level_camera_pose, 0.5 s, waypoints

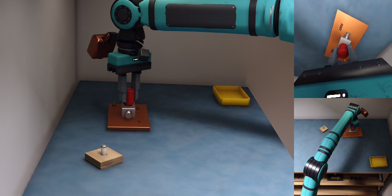R -33 413 1247, 0 100 0, -78 0 -63, 29. Camera 1278, 1 32 95, 100 -4 0
R492603562500600500422500437029

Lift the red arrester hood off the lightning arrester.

R492603562500600500529500404000
